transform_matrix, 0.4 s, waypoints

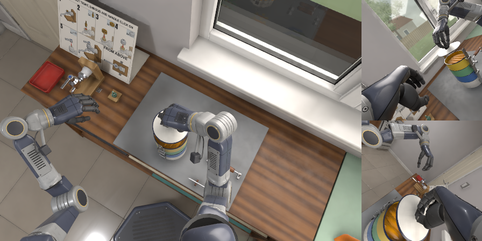R 445 -181 308, 22 11 -97, 49 85 21, 16, tips 14 31 124, 21 57 124, 4 67 126, -12 57 122, -27 60 110. L 531 84 306, 17 -42 -89, -35 82 -45, 29, tips 15 -25 124, 21 -69 126, 4 -69 125, -12 -70 121, -27 -71 109. Base. Camera 155 -157 1175, 33 -7 -94, -17 -99 1
right matrix: -0.846 0.486 0.220 0.445 0.517 0.849 0.110 -0.181 -0.133 0.207 -0.969 0.308; gripper: 0.016; thumb: 0.014 0.031 0.124; index: 0.021 0.057 0.124; middle: 0.004 0.067 0.126; ring: -0.012 0.057 0.122; little: -0.027 0.060 0.110
left matrix: -0.922 -0.347 0.174 0.531 -0.388 0.820 -0.420 0.084 0.003 -0.455 -0.891 0.306; gripper: 0.029; thumb: 0.015 -0.025 0.124; index: 0.021 -0.069 0.126; middle: 0.004 -0.069 0.125; ring: -0.012 -0.070 0.121; little: -0.027 -0.071 0.109
base: 0.000 0.000 0.000

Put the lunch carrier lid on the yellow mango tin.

right matrix: -0.834 0.512 0.205 0.440 0.540 0.834 0.112 -0.179 -0.114 0.205 -0.972 0.288; gripper: 0.002; thumb: 0.013 0.040 0.122; index: 0.020 0.056 0.124; middle: 0.004 0.059 0.123; ring: -0.012 0.058 0.122
left ring: -0.012 -0.069 0.121
